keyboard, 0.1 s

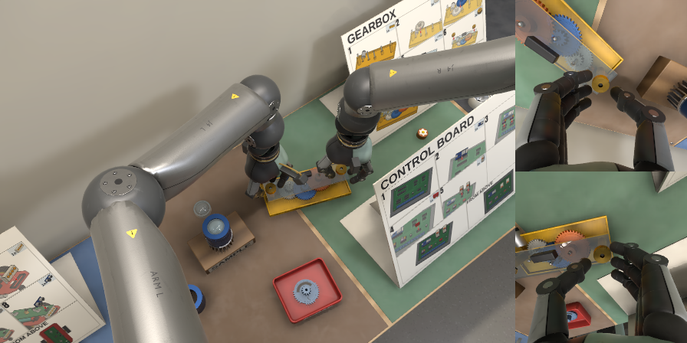R 148 889 455, -1 100 0, 99 1 15, 27, tips 0 -23 145, 23 21 147, 0 21 146, -23 21 146. L -22 888 427, 0 100 0, -61 0 -79, 25, tips 0 22 145, 23 -21 147, 0 -21 147, -23 -21 147. Base. Camera 961, -4 89 46, 100 5 0

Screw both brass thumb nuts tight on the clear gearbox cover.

R> f1 x15 middle 0 -3 0 ring 0 -3 0 L> x10
